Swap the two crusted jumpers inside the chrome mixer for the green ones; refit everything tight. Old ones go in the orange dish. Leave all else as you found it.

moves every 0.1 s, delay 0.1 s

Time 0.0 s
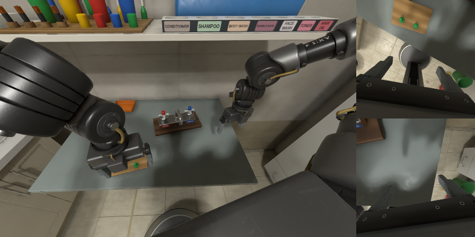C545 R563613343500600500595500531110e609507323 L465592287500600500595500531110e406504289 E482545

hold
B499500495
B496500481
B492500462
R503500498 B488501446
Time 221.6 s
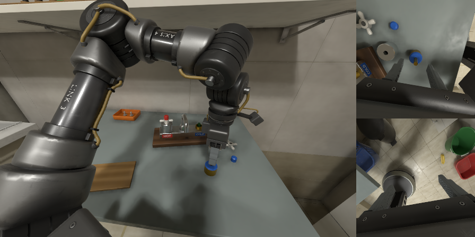C529 R626566256500600500586500449110e621487192 L529574319500600500463500407059e467493331 E531529

hold
L499510500e502502502
L499521500
L499529500
L500529500
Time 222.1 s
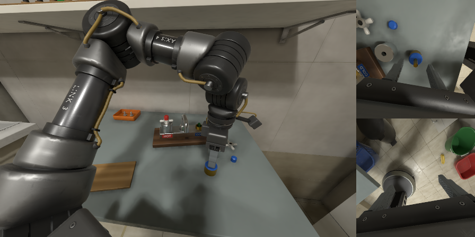C529 R626566256500600500586500449110e621487192 L529578320500600500463500407059e468495332 E531529

L500525500
L500519500
L499511500
L499505500
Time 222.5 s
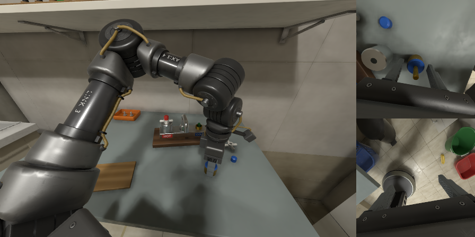C529 R626566256500600500586500449110e621488192 L529588319500600500463500407059e470501337 E531529

hold
hold
L500500500500500500469
hold
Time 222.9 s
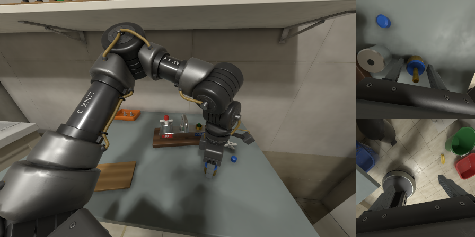C529 R626566256500600500586500449110e621488192 L529589320500600500463500407059e471501337 E531529

hold
hold
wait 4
L500493501
L500485505500498500500
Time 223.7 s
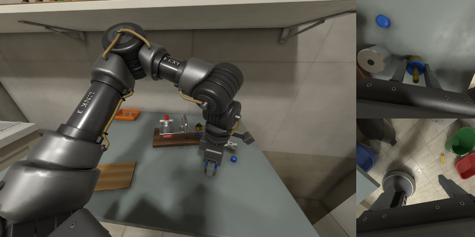C529 R626566256500600500586500449110e621488192 L529589320500600500463500407041e471501337 E531529

L499478516500493500500
L497475528500488500500
L497473539500484500500e487490494
L497474544500482500500e491486489
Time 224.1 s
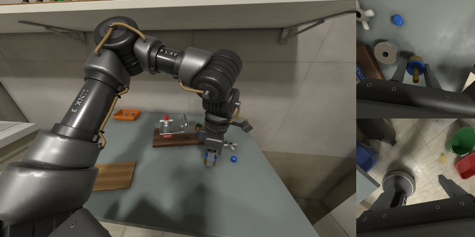C529 R626566256500600500586500449110e621487192 L528582326500600500471500404041e467499336 E531529

L496475546501480500500e495485487
L496477546501480500500e500489490
L496480546501481500500
L497485546500481500500
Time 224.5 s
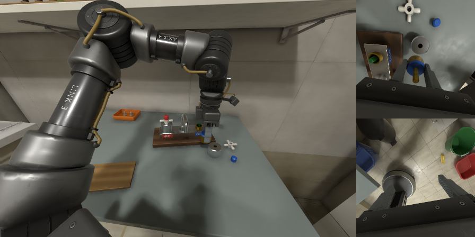C529 R626566256500600500586500449110e621487192 L527571346500600499501499400041e465493332 E531529

L497490546500481500500
L497495543501482501500e517503498
L497500534501486501500e515502497
L498505522501490500500e509503500
